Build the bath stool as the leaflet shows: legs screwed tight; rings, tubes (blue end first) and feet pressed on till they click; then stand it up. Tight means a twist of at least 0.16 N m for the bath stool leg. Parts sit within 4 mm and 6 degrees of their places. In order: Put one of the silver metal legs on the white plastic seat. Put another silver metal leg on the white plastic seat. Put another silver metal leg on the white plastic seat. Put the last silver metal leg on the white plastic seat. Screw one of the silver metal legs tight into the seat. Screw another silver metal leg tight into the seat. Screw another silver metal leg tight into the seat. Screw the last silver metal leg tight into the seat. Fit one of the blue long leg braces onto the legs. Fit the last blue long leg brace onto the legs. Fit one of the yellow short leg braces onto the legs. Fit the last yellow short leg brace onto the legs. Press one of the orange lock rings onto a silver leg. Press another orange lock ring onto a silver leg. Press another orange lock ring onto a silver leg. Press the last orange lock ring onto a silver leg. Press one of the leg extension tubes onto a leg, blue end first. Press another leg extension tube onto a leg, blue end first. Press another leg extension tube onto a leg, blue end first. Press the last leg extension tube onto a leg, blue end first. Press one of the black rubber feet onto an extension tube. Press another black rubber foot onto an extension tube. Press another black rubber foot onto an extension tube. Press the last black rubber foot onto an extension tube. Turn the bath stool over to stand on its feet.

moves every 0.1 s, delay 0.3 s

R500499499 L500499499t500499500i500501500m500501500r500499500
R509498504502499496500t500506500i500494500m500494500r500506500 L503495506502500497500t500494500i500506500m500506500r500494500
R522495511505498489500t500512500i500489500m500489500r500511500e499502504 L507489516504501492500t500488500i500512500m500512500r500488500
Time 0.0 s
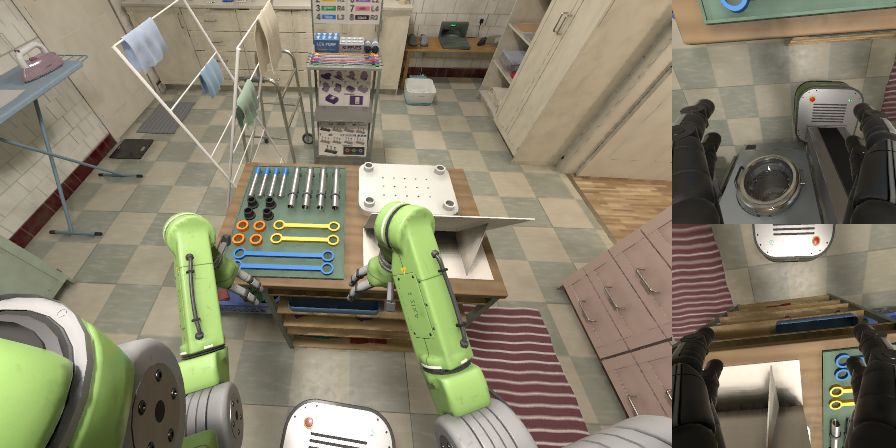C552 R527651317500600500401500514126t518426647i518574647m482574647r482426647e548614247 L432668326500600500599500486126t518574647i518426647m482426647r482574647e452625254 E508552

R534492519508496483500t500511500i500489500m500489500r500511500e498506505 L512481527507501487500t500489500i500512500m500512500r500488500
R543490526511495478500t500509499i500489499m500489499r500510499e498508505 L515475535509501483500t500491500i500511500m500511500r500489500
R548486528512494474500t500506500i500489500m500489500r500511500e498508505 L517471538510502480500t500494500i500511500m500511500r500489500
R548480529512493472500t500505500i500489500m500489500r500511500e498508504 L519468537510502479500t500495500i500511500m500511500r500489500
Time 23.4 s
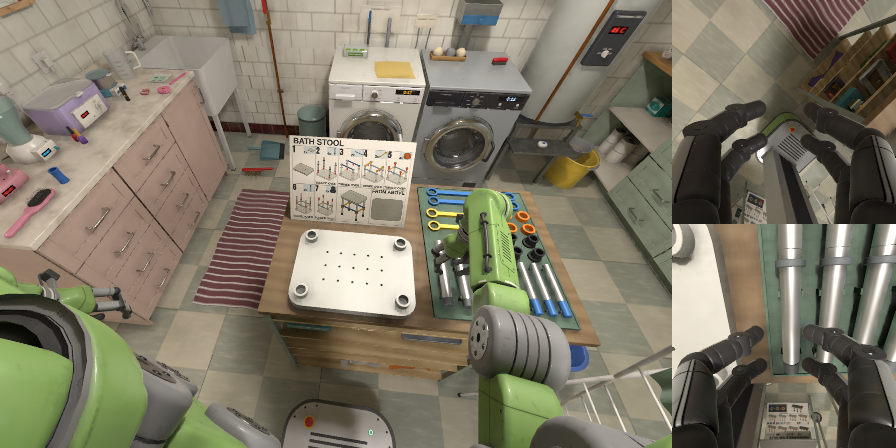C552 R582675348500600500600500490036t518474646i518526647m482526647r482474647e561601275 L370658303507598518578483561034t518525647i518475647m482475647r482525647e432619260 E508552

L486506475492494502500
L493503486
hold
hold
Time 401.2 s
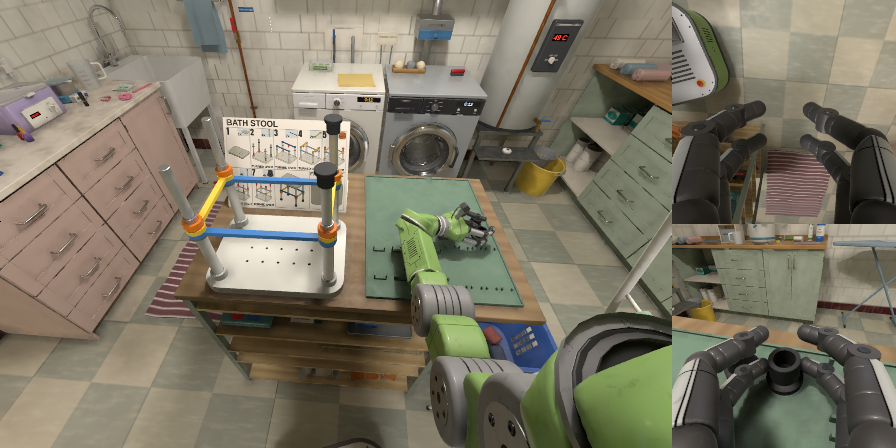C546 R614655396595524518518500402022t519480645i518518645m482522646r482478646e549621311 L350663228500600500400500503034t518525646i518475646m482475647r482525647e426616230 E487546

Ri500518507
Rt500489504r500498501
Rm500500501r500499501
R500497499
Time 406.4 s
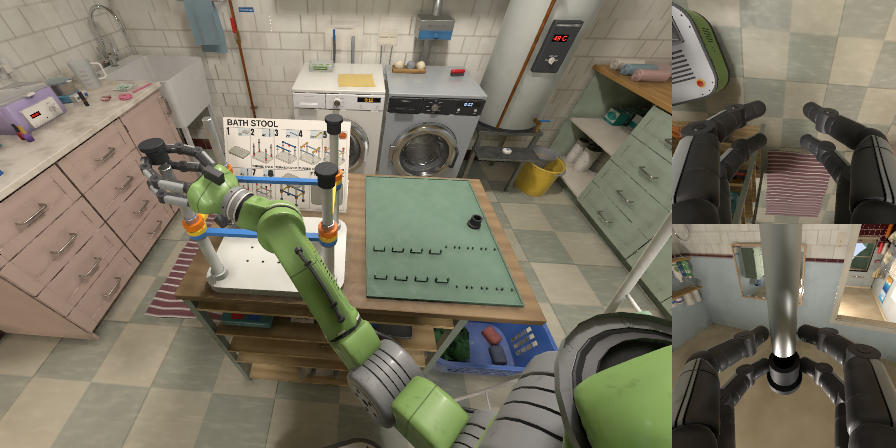C546 R421572359412475540458501409026t519479647i518521647m482521647r482479647e521625283 L350663228500600500400500503034t518525646i518475646m482475647r482525647e426616230 E487546

hold
Rm500493498
R502498499
Rr500508498
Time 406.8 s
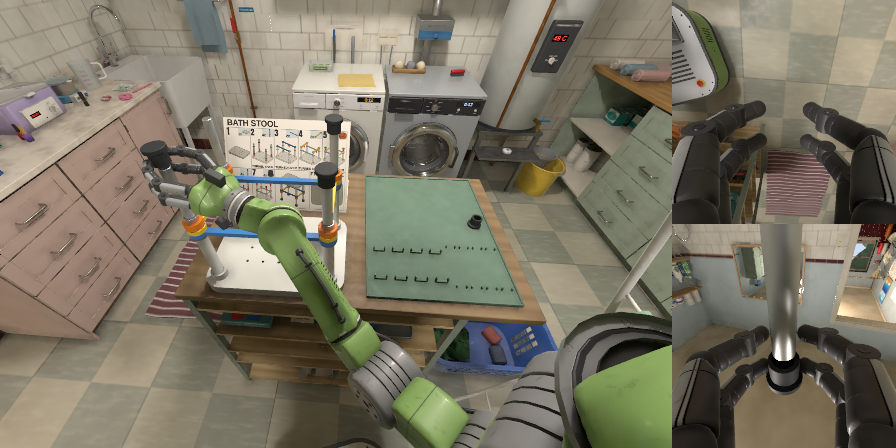C546 R421573358412475540459501409026t519479647i518521647m482521646r482478647e521626282 L350663228500600500400500503034t518525646i518475646m482475647r482525647e426616230 E487546

hold
Rm500493499
hold
hold
Rm500492498r500509498
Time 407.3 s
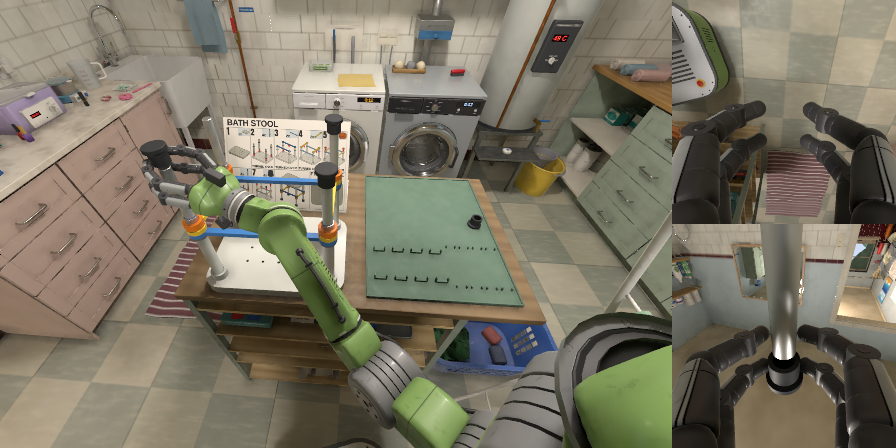C546 R421572358412475540459501409026t519479647i518521647m482521646r482478647e521626282 L350663228500600500400500503034t518525646i518475646m482475647r482525647e426616230 E487546

hold
R501501499501500503500
R501504499502500505500m500491498
R502505499
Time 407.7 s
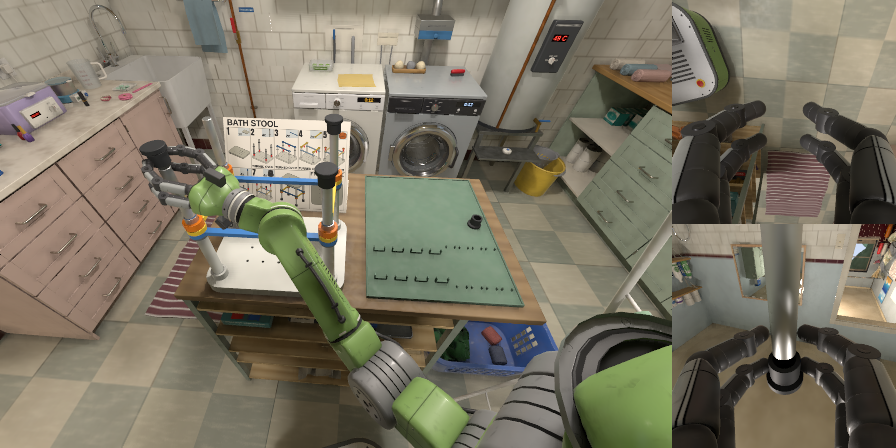C546 R421572358412475540459501409026t519479647i518521647m482522647r482478647e521626282 L350663228500600500400500503034t518525646i518475646m482475647r482525647e426616230 E487546

R502503499
R502503499m500491497
R501504499
R501504499
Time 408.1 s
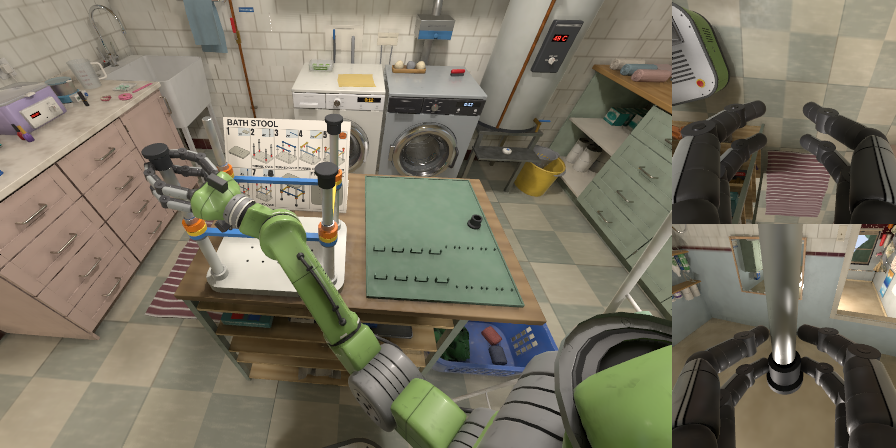C546 R421574358413471540458501409026t519479647i518521647m482522647r482478647e521628282 L351663228500600500400500503034t518525646i518475646m482475647r482525647e426616230 E487546

R501504499m500491497r500509497
hold
hold
Rm500490497r500510497
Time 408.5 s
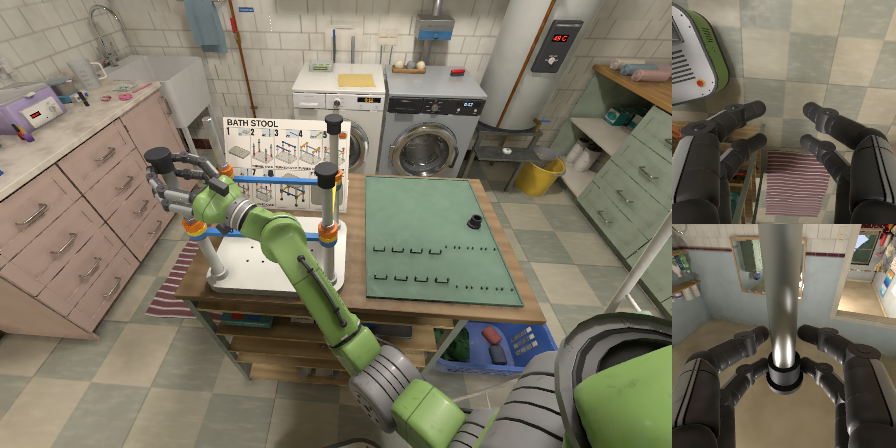C546 R421576358413471540458501409026t519479647i518521647m482522647r482478647e521629281 L350663228500600500400500503034t518525646i518475646m482475647r482525647e426616230 E487546

hold
R502500500
R502506500
R502512499t500498500i500503500m500492497r500508497
R501509499t500494500i500507500m500497498r500503497
Rt500494500m500498498r500502497
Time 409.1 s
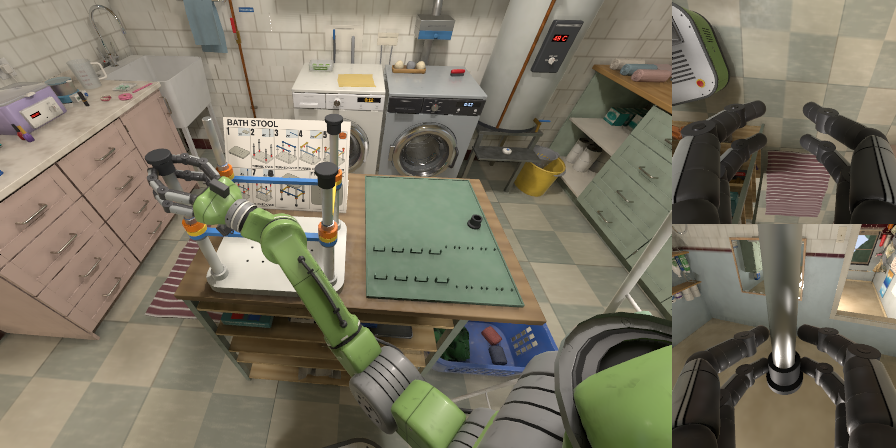C546 R421577358413471540458501409026t519479647i518521647m482522647r482478647e522629281 L350663229500600500400500503034t518525646i518475646m482475647r482525647e426616230 E487546

Rm500499498r500501498
Rm500500499r500500499
Rm500501499r500499500
R504499498m500501500r500499500
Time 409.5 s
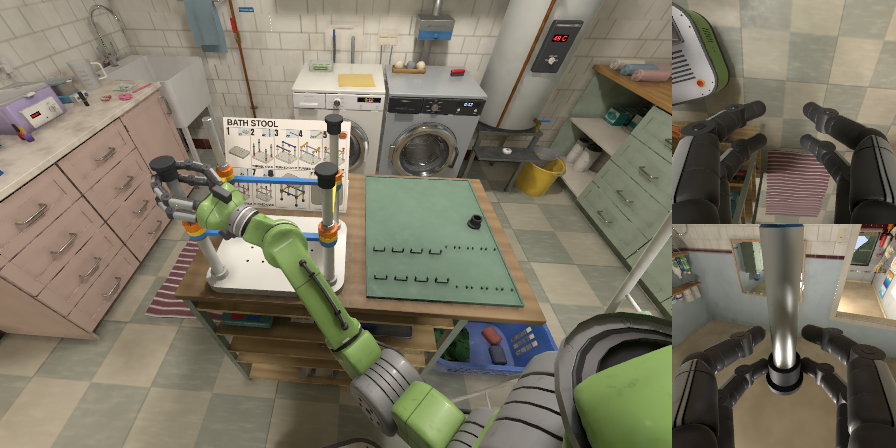C546 R421580359413471540458501409037t519474647i518527647m482523646r482477645e522631281 L351663228500600500400500503034t518525646i518475646m482475647r482525647e426616230 E487546

R513495494m500502500r500498500
R523490489t500502500i500498500m500500501r500500501
R523479489499500496500t500508500i500492500m500495501r500505501
R516468493496500492500t500512500i500488500m500491501r500509501
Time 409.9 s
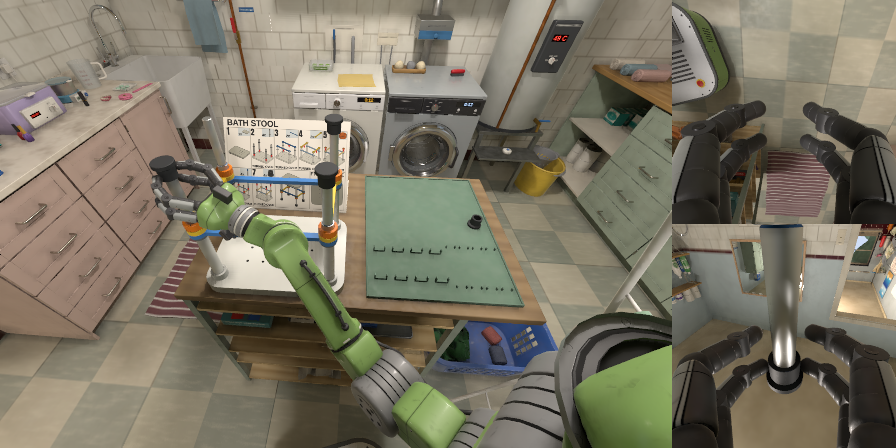C546 R422580358413471540458501409039t519473647i518528647m482524645r482476645e522631280 L351663228500600500400500503034t518525646i518475646m482475647r482525647e426616230 E487546

R507461498494500488500t500503499i500496499m500497500r500503500
R499461502494500487500t500513495i500481493m500482494r500518494
R490473506495500491500t500503500i500497500m500498500r500502500
R483489508497500495500t500507498i500490497m500491497r500509497
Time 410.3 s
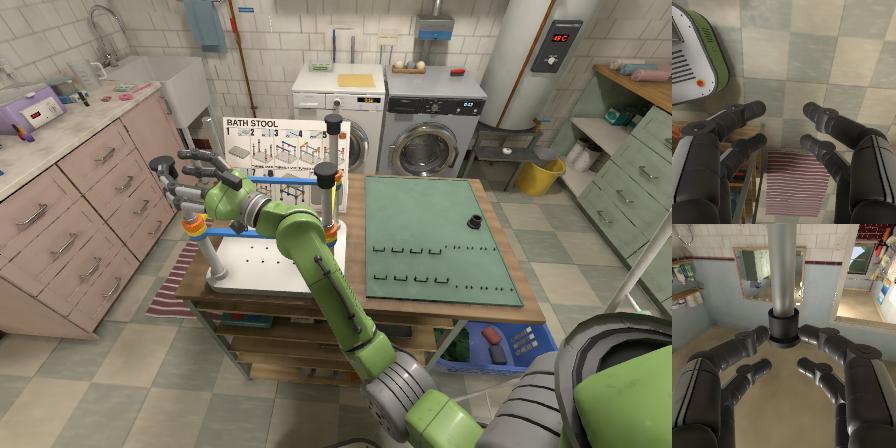C546 R430570355411480541459500409022t519482647i518520647m482519646r482481646e526628279 L350663229500600500400500503034t518525646i518475646m482475647r482525647e426616231 E487546

R486503506t500514494i500479490m500479490r500520490
R494513502t500499501i500501501m500501501r500498501
R499517500t500505499i500493498m500492498r500507498
R501520499t500493504i500511506m500509505r500491505
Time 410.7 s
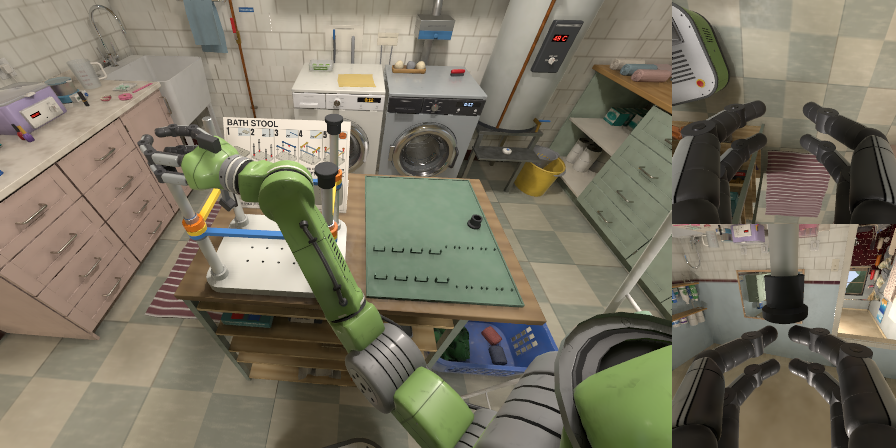C546 R424562358409493541459500409007t519488644i518511644m482511644r482489644e520616286 L350663229500600500400500503034t518525646i518475646m482475647r482525647e426616230 E487546

R500521501t500492503i500513505m500508503
Rt501492503i500514505
Rt501492503i500516505
R497519502i500516504
